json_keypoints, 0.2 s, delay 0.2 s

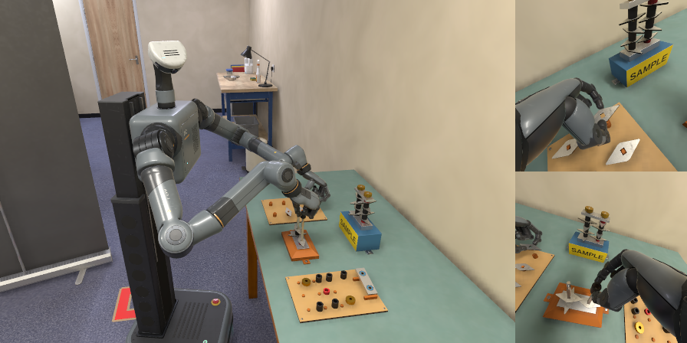R 550 -153 161, -9 32 -94, 100 3 -9, 6, tips 17 30 123, 25 61 125, 6 45 64, -14 43 57. L 618 123 60, -4 -34 -94, -99 -8 7, 11, tips 17 -27 108, 25 -64 109, 6 -45 65, -13 -42 57. Base. Camera 478 -1142 754, -8 91 -40, 100 9 0
{"right": {"points": [561.0, -191.3, 274.2, 536.8, -153.1, 162.3, 562.7, -152.3, 160.0], "thumb": [17.3, 30.3, 123.2], "index": [24.7, 60.8, 124.9], "middle": [5.6, 44.7, 63.8], "ring": [-13.6, 42.9, 56.9]}, "left": {"points": [622.7, 164.5, 172.1, 602.0, 121.9, 60.7, 633.1, 124.4, 58.4], "thumb": [16.9, -26.7, 108.0], "index": [25.5, -64.0, 109.4], "middle": [5.6, -45.0, 64.7], "ring": [-13.5, -42.1, 57.4]}, "base": [0.0, 0.0, 0.000]}

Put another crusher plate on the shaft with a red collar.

{"right": {"points": [560.0, -192.5, 229.6, 538.8, -154.3, 117.4, 558.7, -153.6, 115.6], "thumb": [18.2, 34.2, 122.2], "index": [24.7, 56.7, 123.5], "middle": [5.6, 44.7, 66.7], "ring": [-13.6, 41.9, 58.9]}, "left": {"points": [622.8, 164.5, 172.1, 607.7, 122.3, 60.3, 627.6, 123.9, 58.9], "thumb": [17.6, -30.8, 106.6], "index": [25.5, -59.3, 107.3], "ring": [-13.4, -42.1, 57.3]}}
